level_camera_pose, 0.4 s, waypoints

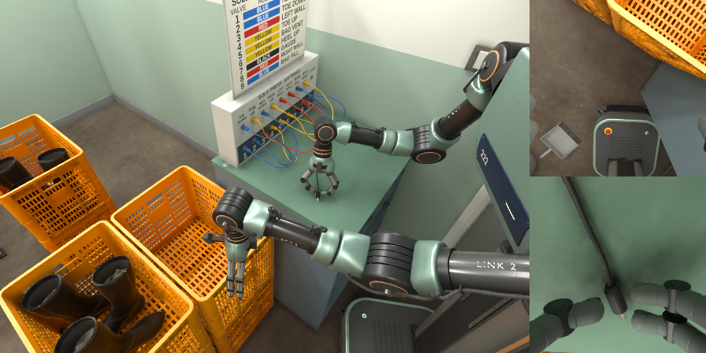R 175 808 697, -1 95 -30, 94 -9 -32, 19, tips 0 -18 129, 12 17 130, -12 17 130. L -71 722 378, 0 100 0, 17 0 99, 126, tips 0 75 145, 12 -74 147, -12 -74 147. Base. Camera 823, -1 72 69, 100 2 0
R544702424499595470594491468019t500500500i500500500m500500500 L482681345500600500517500599126t500500500i500500500m500500500 B500500500

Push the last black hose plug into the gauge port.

R544705424499595470594491468019
